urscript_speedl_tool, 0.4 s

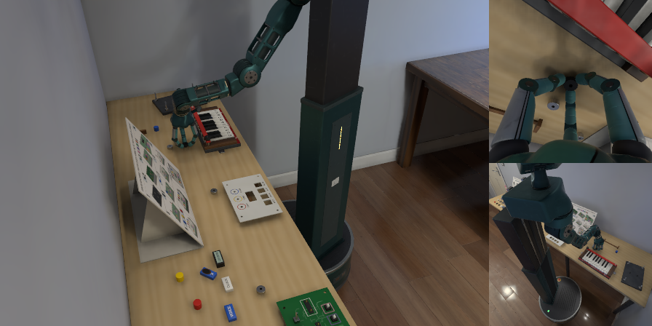R -275 936 1483, 0 100 0, 31 0 -95, 22, tips 0 -19 152, 16 9 153, -18 10 153. Base. Camera 954, -2 58 82, 100 3 0

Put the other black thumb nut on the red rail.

speedl(in_tool([0.000, 0.000, 0.000, 0.00, 0.00, 0.00]), a=5)
rq_move(247)
set_thumb([0.000, 0.021, -0.011])
set_index([-0.026, -0.015, -0.016])
set_middle([0.026, -0.015, -0.017])
set_base([0.000, 0.000, 0.000])
